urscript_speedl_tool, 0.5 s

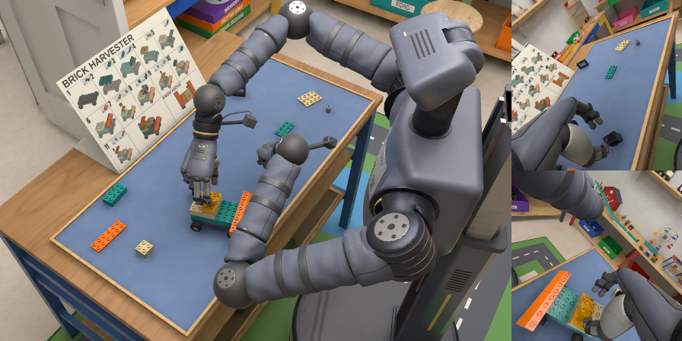R -113 986 780, 4 100 -1, -28 0 -96, 45, tips 15 17 124, 24 77 125, 6 77 125, -10 41 65, -21 39 59. L 59 1026 869, 0 100 -1, 31 -1 -95, 32, tips 15 -24 125, 24 -71 125, 6 -70 125, -10 -41 66, -21 -39 60. Base. Camera 1859, 0 76 65, 100 0 0

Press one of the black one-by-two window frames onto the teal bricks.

speedl(in_tool([0.000, 0.000, 0.000, 0.00, 0.00, 0.00]), a=5) # right
rq_move(137) # right
set_thumb([0.000, 0.000, 0.000]) # right
set_index([0.000, 0.000, 0.000]) # right
set_middle([0.000, 0.000, 0.000]) # right
set_ring([0.000, -0.002, 0.001]) # right
set_little([0.000, 0.000, 0.000]) # right
speedl(in_tool([0.003, -0.003, 0.017, 0.00, 0.00, 0.01]), a=5) # left
rq_move(169) # left
set_thumb([0.000, 0.000, 0.000]) # left
set_index([0.000, 0.000, 0.000]) # left
set_middle([0.000, 0.000, 0.000]) # left
set_ring([0.000, 0.000, 0.000]) # left
set_little([0.000, 0.000, 0.000]) # left
set_base([0.000, 0.000, 0.000])
